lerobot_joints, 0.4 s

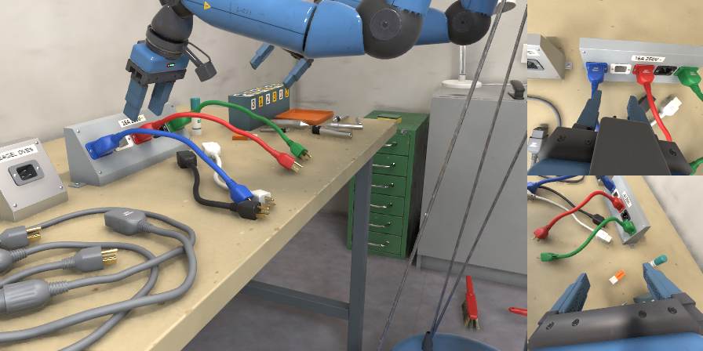R joints -4 6 99 39 -79 90, 546 -47 166, 34 64 -69, 92 -7 39, 94. L joints 17 9 97 9 -77 -18, 580 332 135, 49 -1 -87, -2 -100 0, 48. Torso joints 768. Camera -82 947 291, 52 -79 -31, -84 -55 -1
{"right_j1.pos": -3.8, "right_j2.pos": 5.8, "right_j3.pos": 98.8, "right_j4.pos": 38.9, "right_j5.pos": -78.6, "right_j6.pos": 90.5, "right_grip.pos": 100, "left_j1.pos": 16.7, "left_j2.pos": 8.7, "left_j3.pos": 96.9, "left_j4.pos": 8.7, "left_j5.pos": -77.4, "left_j6.pos": -17.6, "left_grip.pos": 51, "t1.pos": 768.1}

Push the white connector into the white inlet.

{"right_j1.pos": -3.8, "right_j2.pos": 5.8, "right_j3.pos": 98.7, "right_j4.pos": 38.9, "right_j5.pos": -78.5, "right_j6.pos": 90.4, "right_grip.pos": 100, "left_j1.pos": 16.8, "left_j2.pos": -7.4, "left_j3.pos": 101.4, "left_j4.pos": 22.9, "left_j5.pos": -57.6, "left_j6.pos": -35.6, "left_grip.pos": 51, "t1.pos": 768.2}
